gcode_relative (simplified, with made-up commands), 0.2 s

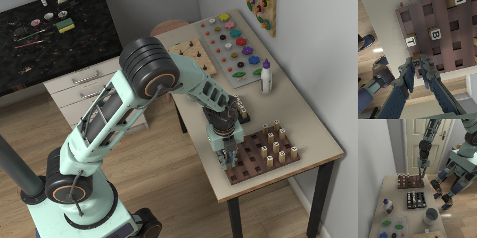R 447 -32 54, -1 0 -100, 96 -27 -1, 13. Base. Camera 94 -621 1126, 23 60 -76, 83 -54 -17

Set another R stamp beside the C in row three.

G91 G1 X0.1 Y0.0 Z11.8 A0.0 B0.0 C0.0 S7.3
